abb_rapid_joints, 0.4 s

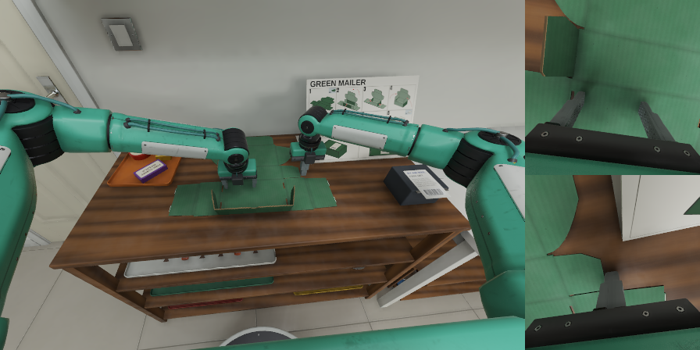R joints 85 36 -93 87 86 -83 51, 655 -201 12, 1 0 -100, -1 -100 0, 0. L joints 100 19 -113 99 80 -66 82, 607 31 17, 26 0 -97, -2 -100 0, 85. Torso joints 534. Base. Head -5 45. Camera 134 -8 528, 71 -6 -71, -8 -100 0
T_ROB_R: MoveAbsJ [85.2,36.3,-93.4,86.7,85.9,-83.4,51.3], vmax, fine, tool0;
T_ROB_R: g_MoveTo 0.0;
T_ROB_L: MoveAbsJ [99.5,19.3,-113.2,98.7,80.2,-65.9,81.5], vmax, fine, tool0;
T_ROB_L: g_MoveTo 84.6;
Set_torso [533.8];
Set_base [0.0,0.0,0.0];
Set_head [-4.6,44.8];

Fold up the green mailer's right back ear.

T_ROB_R: MoveAbsJ [85.4,35.7,-92.9,87.0,86.2,-83.7,52.1], vmax, fine, tool0;
T_ROB_R: g_MoveTo 0.3;
T_ROB_L: MoveAbsJ [99.0,19.2,-113.5,98.4,80.0,-65.5,81.5], vmax, fine, tool0;
T_ROB_L: g_MoveTo 84.7;
Set_base [0.0,-0.1,0.0];
